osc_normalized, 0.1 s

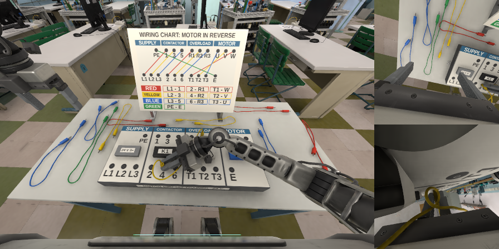R 287 77 72, -25 85 -47, -96 -28 -1, 12. L 410 400 236, 0 0 -100, 0 -100 0, 110. Base. Head 0 50. Camera 117 0 494, 64 0 -77, 0 -100 0

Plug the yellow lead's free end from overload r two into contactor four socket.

[0.000, 0.000, 0.000, 0.000, 0.000, 0.000, 0.50, 0.000, 0.000, 0.000, 0.000, 0.000, 0.000, -1.00, 0.000, 0.000, 0.000, 0.000, 0.000]
